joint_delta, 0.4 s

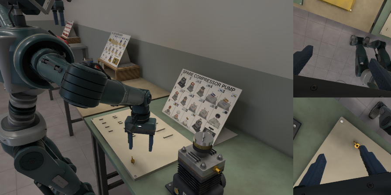R joints 33 95 -61 123 -102 65 -12, 289 -415 105, -1 0 -100, -69 72 1, 66. L joints 20 136 2 105 139 -100 12, 283 396 512, 0 0 -100, 0 -100 0, 110. Torso joints 432. Base. Camera -95 -960 605, 55 73 -40, 80 -60 0

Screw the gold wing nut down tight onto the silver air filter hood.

R468451479517418488411500 B500500500
